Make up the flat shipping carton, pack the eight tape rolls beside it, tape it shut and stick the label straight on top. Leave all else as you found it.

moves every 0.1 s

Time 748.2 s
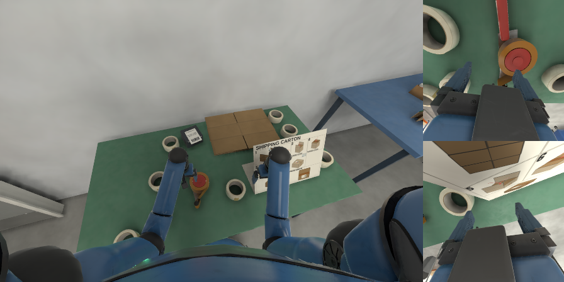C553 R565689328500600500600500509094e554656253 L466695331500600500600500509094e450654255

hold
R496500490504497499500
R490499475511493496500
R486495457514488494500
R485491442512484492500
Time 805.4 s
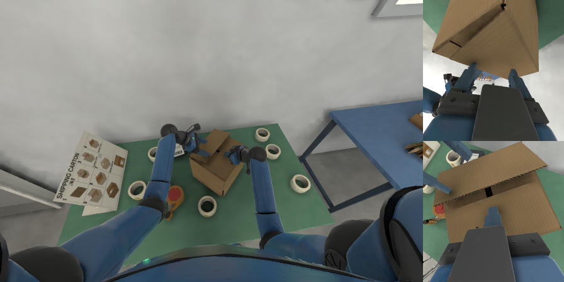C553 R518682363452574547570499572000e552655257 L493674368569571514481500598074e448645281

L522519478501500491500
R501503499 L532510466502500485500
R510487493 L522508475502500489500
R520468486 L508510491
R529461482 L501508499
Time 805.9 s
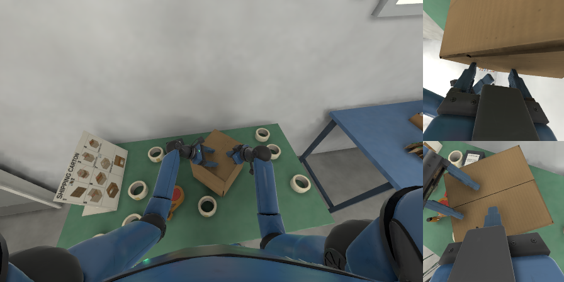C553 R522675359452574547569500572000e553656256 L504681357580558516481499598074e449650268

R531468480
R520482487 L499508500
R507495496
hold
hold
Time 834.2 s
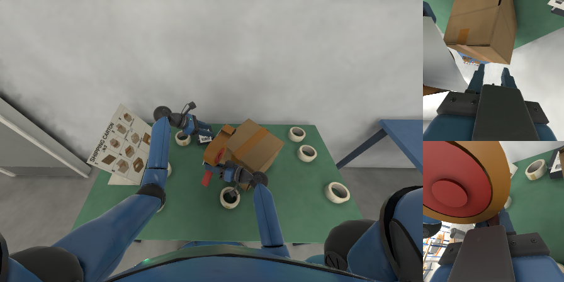C553 R494666336413526542549551571026e555655232 L497647374581557514478506597040e447639290

R492538505531491473500
R491536506531489473500
R490535507530487472500
R488535509528486472500
R486534510526484472500
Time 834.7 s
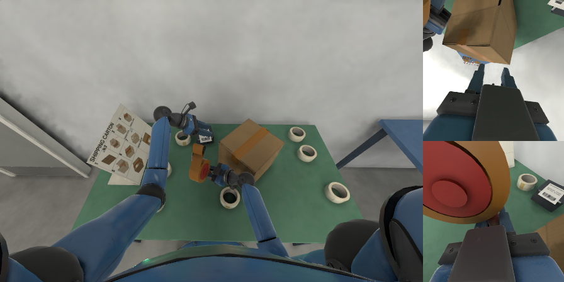C553 R488687341422546542535476591026e555656237 L497647374581557514478506597040e447639290

R484532512524482472500
R482529513522480472500
R481526513520478471500
R480521513518476471500
R479517513516475472500
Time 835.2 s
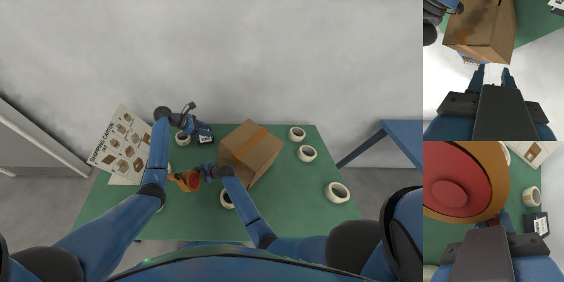C553 R477702348438570536472437572026e550656253 L497647374581557514478506597040e447639289

R480514514514474472500
R483512515512473472500
R486510515510473471500
R489509515509472471500
R491507514507471471500
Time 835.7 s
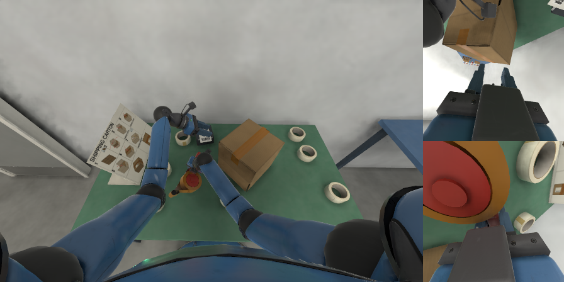C553 R469709357466589529412459525026e536650272 L497647374581557514478506597040e447639289

R494506512505472471500
R499505508504472470500
R502507504503474472500
R501519502501484483500
R501531500
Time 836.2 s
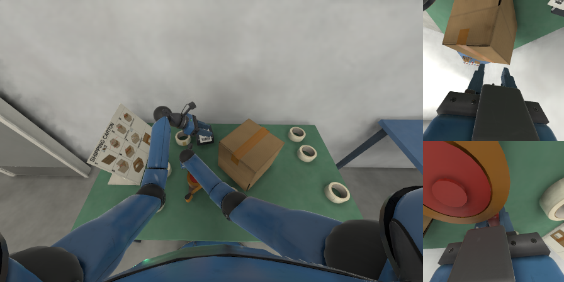C553 R468718361496596528402501482026e521641284 L497647374581557514478506597040e447639290

R501528498499500499500
R501518499498501500534
R501507499
R501503498
hold
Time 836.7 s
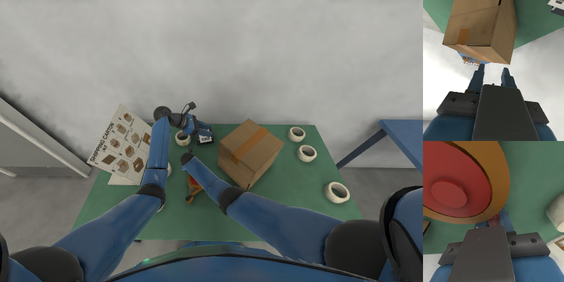C553 R468724361496596528402501482029e518638288 L497647374581557514478506597040e447639290

hold
hold
R501503499
hold
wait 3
L500500501
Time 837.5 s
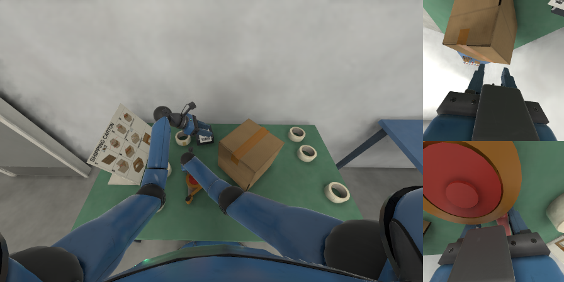C553 R468724361496596527402501482060e518638288 L497647374581557514478506597040e447639290

L501501502
L501501502
hold
hold
R501481499 L490498504517511502500
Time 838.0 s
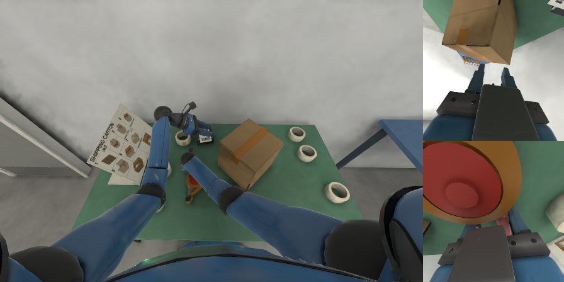C553 R468723361496596527402501482061e518638288 L497647374581557514481503598040e447639290

R503460500500502502500 L481495507533522504500
R511451503500509509500 L479494506536524504500
R522452506500517516500 L481495505534523504500
R529451506498521521500 L481495505536523505500
R531450506497524524500 L480494506538524505500
